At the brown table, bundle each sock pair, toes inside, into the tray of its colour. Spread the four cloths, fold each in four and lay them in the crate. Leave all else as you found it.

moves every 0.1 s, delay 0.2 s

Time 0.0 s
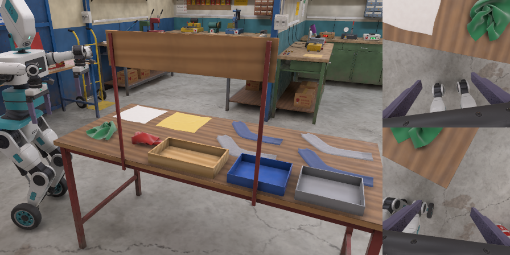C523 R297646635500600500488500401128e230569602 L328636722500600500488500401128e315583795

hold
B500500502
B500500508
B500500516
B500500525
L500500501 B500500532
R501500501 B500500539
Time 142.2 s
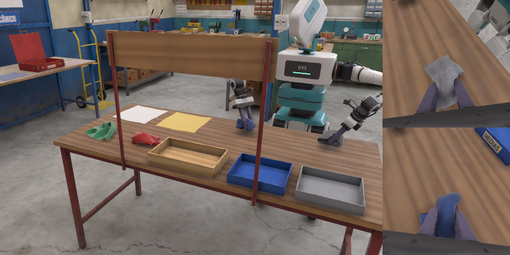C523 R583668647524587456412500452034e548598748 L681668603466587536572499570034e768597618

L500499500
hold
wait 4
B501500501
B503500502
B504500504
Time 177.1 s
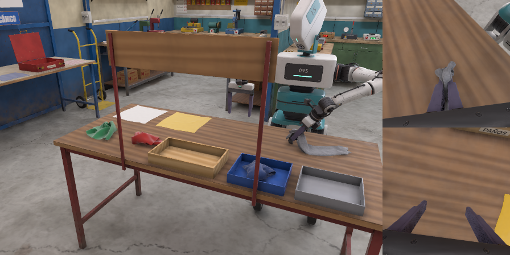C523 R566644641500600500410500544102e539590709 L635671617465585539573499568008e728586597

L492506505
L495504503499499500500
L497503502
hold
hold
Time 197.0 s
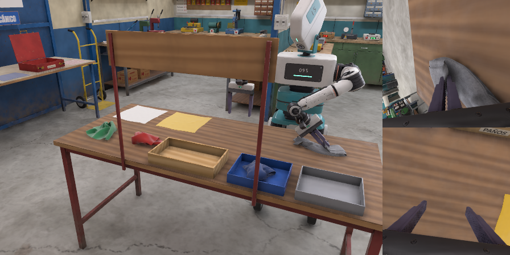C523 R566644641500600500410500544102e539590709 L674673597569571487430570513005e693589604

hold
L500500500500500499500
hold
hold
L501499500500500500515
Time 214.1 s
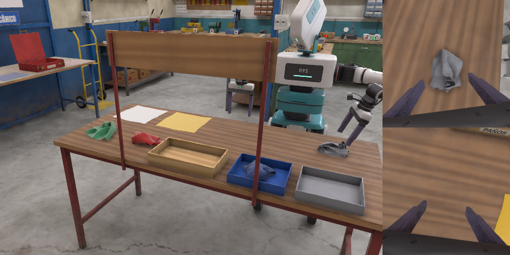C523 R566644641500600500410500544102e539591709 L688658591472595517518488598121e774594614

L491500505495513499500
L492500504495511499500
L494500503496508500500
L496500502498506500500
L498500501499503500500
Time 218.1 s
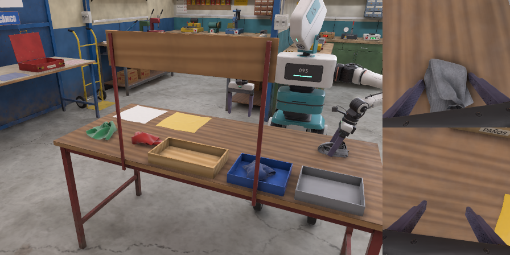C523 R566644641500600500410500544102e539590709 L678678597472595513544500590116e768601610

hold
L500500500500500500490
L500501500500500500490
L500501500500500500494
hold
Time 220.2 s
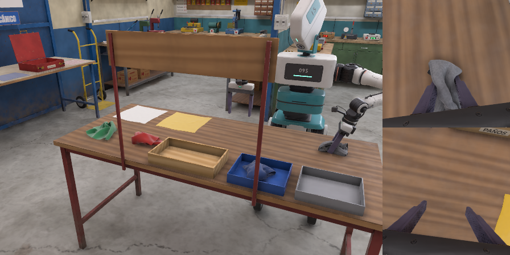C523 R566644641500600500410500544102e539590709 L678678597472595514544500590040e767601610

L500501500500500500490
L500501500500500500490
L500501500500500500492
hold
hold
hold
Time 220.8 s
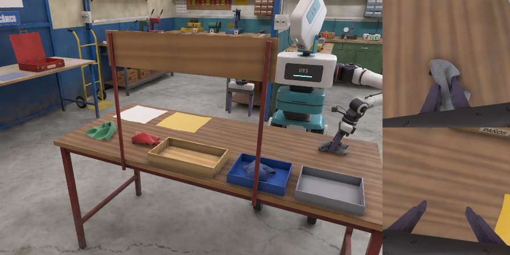C523 R566644641500600500410500544102e539590709 L678678597472595513544500590024e767601610

hold
L500500500
hold
hold
L500501500500500500490
L500501500500500500490
L500500500500500500490
hold
L500500500500500500492
L500501500500500500492
L500501500500500500492
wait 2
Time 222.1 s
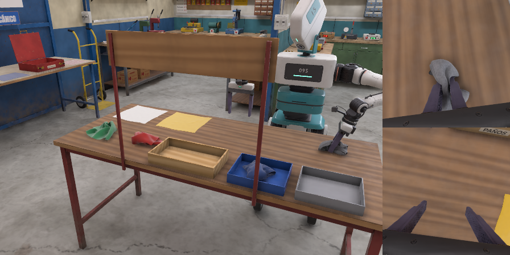C523 R566644641500600500410500544102e539590709 L678678597472595514544500590016e767601610

hold
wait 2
L500497500500500500510
L500494500
L500491499
L500488499
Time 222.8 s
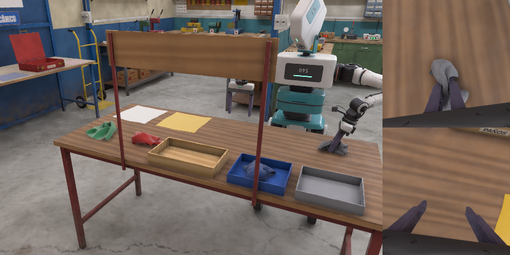C523 R566644641500600500410500544102e539590709 L678678597472595514544500590014e767601610

L499485498
L499484497500499500500
L499485497500498500500
L499486496501496501490
L498486494501494501500
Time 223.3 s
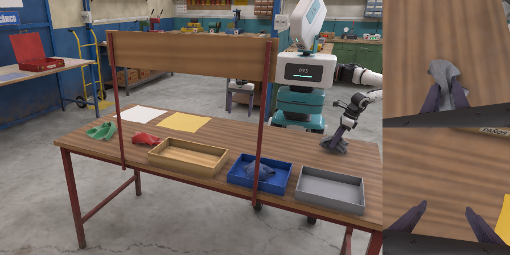C523 R566644641500600500410500544102e539590709 L678670596472595513543500590024e768599610

L497486493500492501500
L496487492500492501500
L496487490500492502500
L496488488501492502500
L496488487501492502500
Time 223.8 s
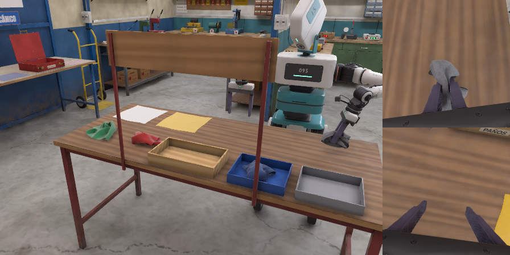C523 R566644641500600500410500544102e539590709 L676663592469594510531500595016e768597610

L494489486500492501500
L494490486500493501500
L495491486500493501500
L496492487500494501500e497495498
L496494489500495501500e497495499
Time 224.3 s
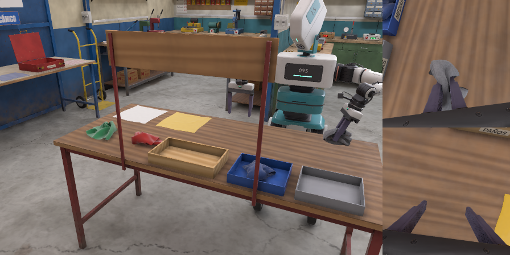C523 R565644641500600500410500544102e539590709 L673656585465593506517500599016e767595609

L497497493500497501500
L498499497500498501500
L499499499
hold
hold
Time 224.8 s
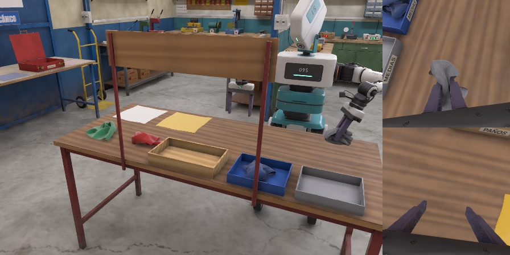C523 R566644641500600500410500544102e539590709 L672654580463593504510500599016e766594608

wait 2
L499499498500498500493
L498498495500497500500
L497496491500495501500
L496494488500492502500
L495493485499490502500
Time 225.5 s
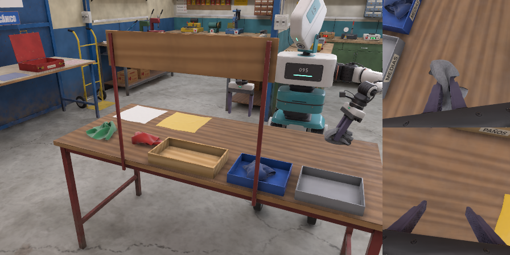C523 R566644641500600500410500544102e539590709 L671654579462593503507500600016e765594608

L494493484499490502500
L493493483499490503500
L492493482499489503505
L492493482499489502500
L493494482499489502500
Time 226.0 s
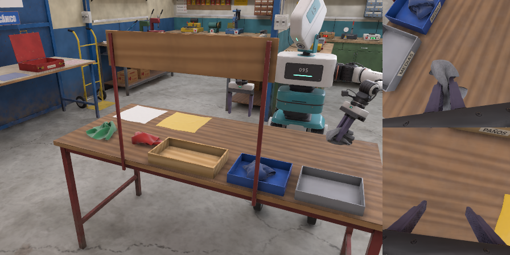C523 R566644641500600500410500544102e539590709 L668650570458591494489501599013e764593607

L493495482499489503500
L492495482500489503500e492496496
L492496481500489502500e490495495
L492496480499489502500e491496496
L492497481499489503500
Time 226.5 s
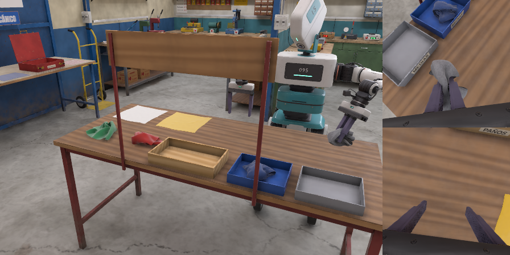C523 R566644641500600500410500544102e539590709 L663647560457589485469501595013e760592605

L492497480499489503500
L491498479498489502500
L491500479498489502500
L490500478498489503500
L490500477497489503500
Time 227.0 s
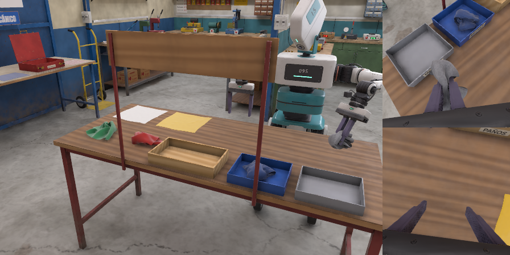C523 R566644641500600500410500544102e539591709 L658646549457587474450501587013e754591603

L489500476497489502500
L488499476497490502500
L488499475497490502500
L488500475497489502500e480499495
L488500475497489503500e479498495
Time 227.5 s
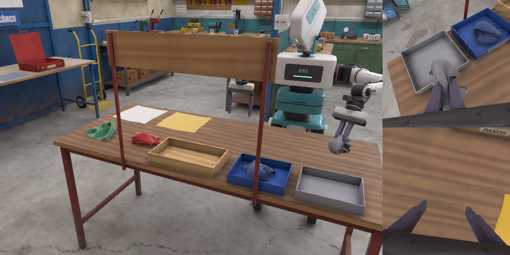C523 R566644641500600500410500544102e539591709 L652646536459583462434502575013e745592600

L488499475497489503500e479500496
L489499475497489502500e477499497
L489500476497489502500
L490500478497490502500
L491500479497490503500
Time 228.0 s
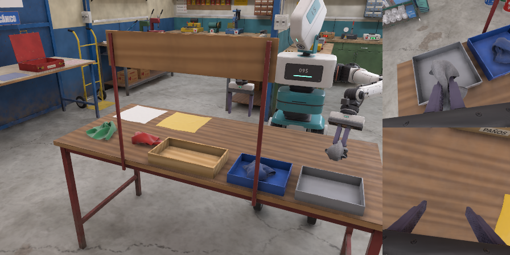C523 R566644641500600500410500544102e539591709 L645646522465580451420502560013e733592597

L492500480497489503500
L493502482497490502500
L493509485498494501500
L494516487
L495521489
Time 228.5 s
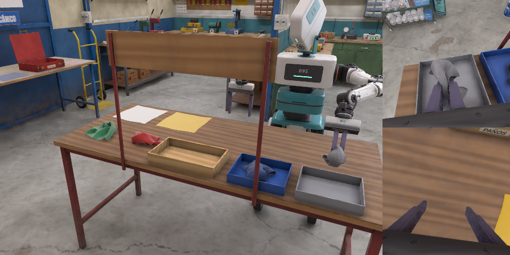C523 R565644641500600500410500544102e539591709 L640647511471576441410500544013e720593597

L496523492
L498519494
L499513496
L499506498
hold
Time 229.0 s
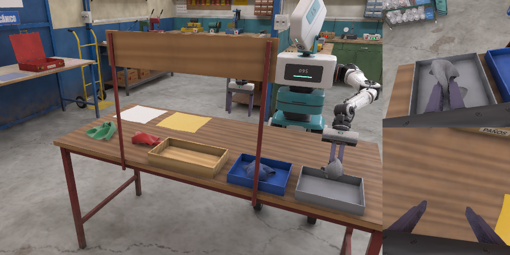C523 R566644641500600500410500544102e539591709 L638657506471575441410500544013e712600598

hold
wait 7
L500502500
L500504500
L499506499
L499507499
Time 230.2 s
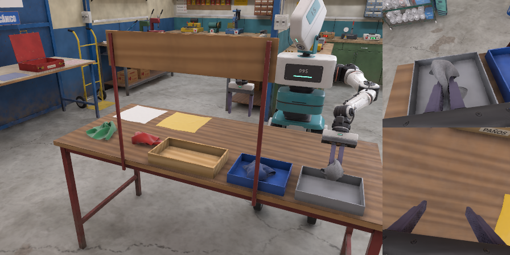C523 R566644641500600500410500544102e539591709 L638659506471575441410500544013e711601598

L499509499
L499511499
L499511499
L499511499
L500511498
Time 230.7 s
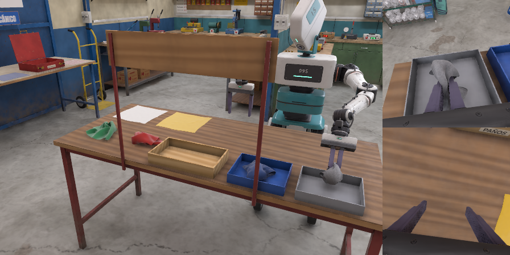C523 R566644641500600500410500544102e539591709 L638663506471575441410500544013e709603599

L500511498
L499511498
L499511499
L500510499
L499508498
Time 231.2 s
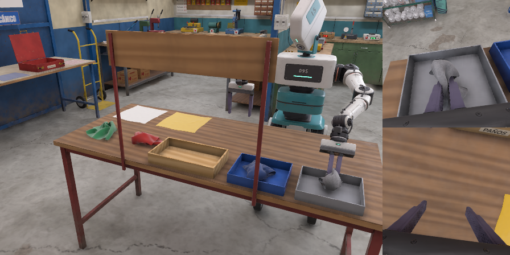C523 R566644641500600500410500544102e539591709 L637669505471575441410500544013e706607600

L499506499
L500505500
hold
hold
L500501500501499500500
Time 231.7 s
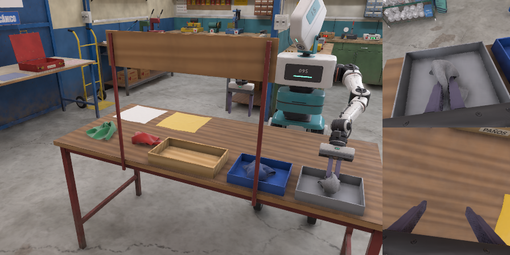C523 R566644641500600500410500544102e539591709 L637673504471575441410500544013e704609601

hold
hold
L500500500500500500510
L499500500500500500505
L500500500500500500500
hold
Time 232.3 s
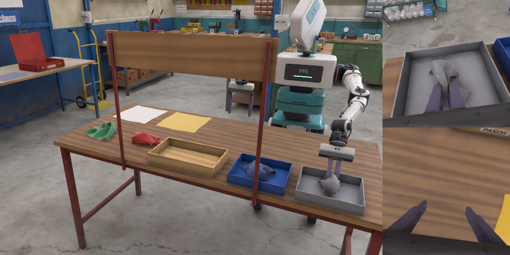C523 R566644641500600500410500544102e539591709 L637674504472576441410500544013e703609601

hold
hold
L500500499500500500510
hold
hold
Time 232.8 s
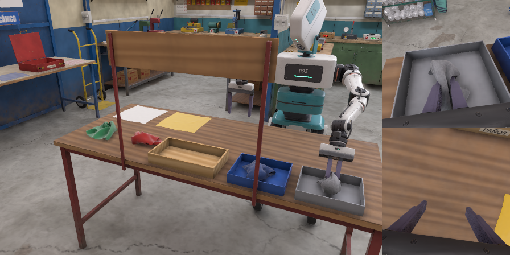C523 R566644641500600500410500544102e539591709 L637674504472576441410500544019e703609601

hold
L499500501500500500511
hold
L500500500500500500514
hold
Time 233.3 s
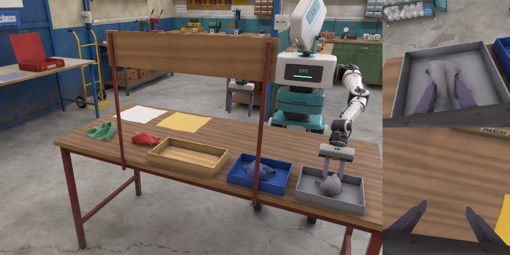C523 R566644641500600500410500544102e539591709 L637674504471576441410500544040e703609601

L500500500500500500516
hold
L500500500500500500518
hold
hold
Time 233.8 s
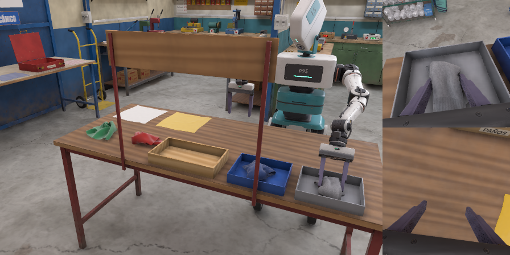C523 R566644641500600500410500544102e539591709 L637674504472576441410500544080e703609601

hold
L500500500500500500516
hold
L500500500500500500514
hold
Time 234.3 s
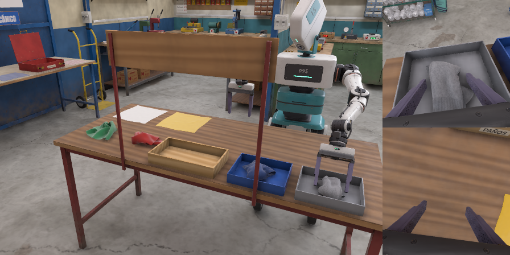C523 R566644641500600500410500544102e539591709 L637674504472576441410500544104e703609601

hold
hold
L500497500e501494500
L501492501
L502487502
L502485504
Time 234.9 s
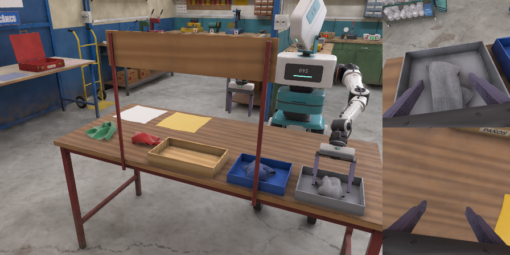C523 R566644640500600500410500544102e539591709 L637673504472576441410500544118e703608601

L503481505
L503478506
L504479508502500499500
L504481509505500498500
L505482511508500496500
